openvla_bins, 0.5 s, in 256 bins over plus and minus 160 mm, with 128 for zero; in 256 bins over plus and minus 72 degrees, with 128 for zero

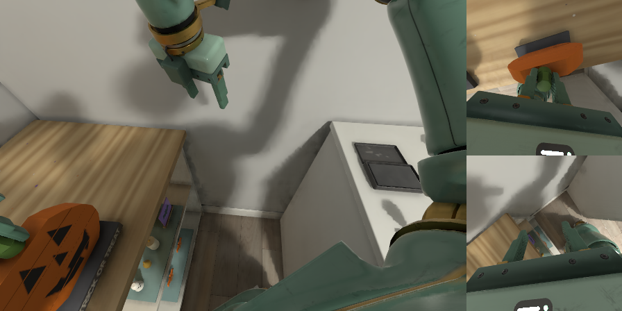R -53 -121 369, 16 37 92, 87 39 -31, 64. L -318 122 248, -2 63 78, 55 -64 54, 26. Base. Camera 456, 0 -63 -78

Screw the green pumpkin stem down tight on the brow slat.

128 128 128 128 128 128 148 128 129 128 125 194 209 0 128 128 128
